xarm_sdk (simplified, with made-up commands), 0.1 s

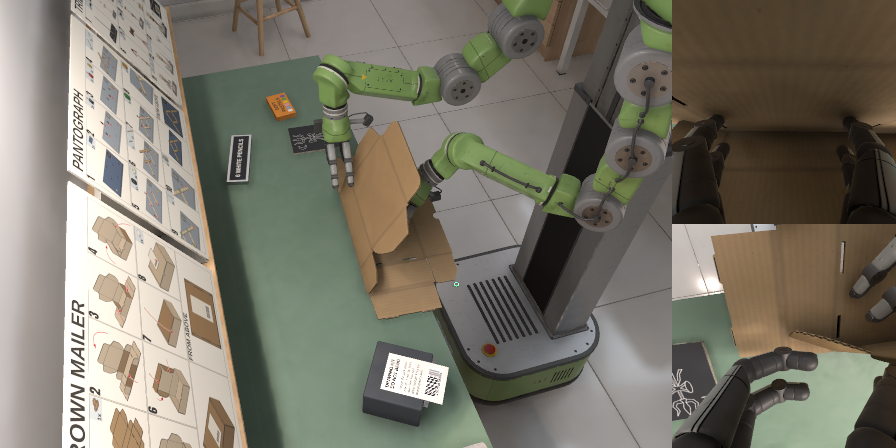R 526 -196 843, 1 11 -99, 14 98 11, 73, tips 18 21 114, 18 110 121, -18 104 128, -18 17 119. L 480 -18 833, 75 -8 -66, 8 100 -2, 126, tips 20 73 147, 18 -74 146, -18 -73 147, -18 73 147. Base. Camera 823 895 1919, -17 -63 -76, -96 27 -1
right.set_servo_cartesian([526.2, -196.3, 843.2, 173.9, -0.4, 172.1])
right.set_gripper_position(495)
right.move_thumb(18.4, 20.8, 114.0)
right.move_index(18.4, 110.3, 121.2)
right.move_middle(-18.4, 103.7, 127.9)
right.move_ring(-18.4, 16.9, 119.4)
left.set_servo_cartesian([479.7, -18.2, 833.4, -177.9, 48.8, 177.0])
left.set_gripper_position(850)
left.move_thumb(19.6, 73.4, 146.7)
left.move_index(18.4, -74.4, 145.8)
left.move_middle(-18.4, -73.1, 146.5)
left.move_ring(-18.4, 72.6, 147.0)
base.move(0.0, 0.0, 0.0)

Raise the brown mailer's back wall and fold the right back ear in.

right.set_servo_cartesian([521.5, -194.5, 831.4, 178.1, 0.0, 175.9])
right.set_gripper_position(394)
right.move_thumb(18.4, 20.8, 114.1)
right.move_index(18.4, 95.3, 135.2)
right.move_middle(-18.4, 104.1, 127.5)
right.move_ring(-18.4, 16.8, 119.4)
left.set_servo_cartesian([477.7, -17.9, 815.0, -179.7, 47.8, 175.5])
left.set_gripper_position(784)
left.move_thumb(23.2, 56.9, 151.0)
left.move_index(18.4, -77.8, 145.1)
left.move_middle(-18.4, -73.0, 146.6)
left.move_ring(-18.4, 73.2, 147.8)
base.move(0.0, 0.1, 0.0)
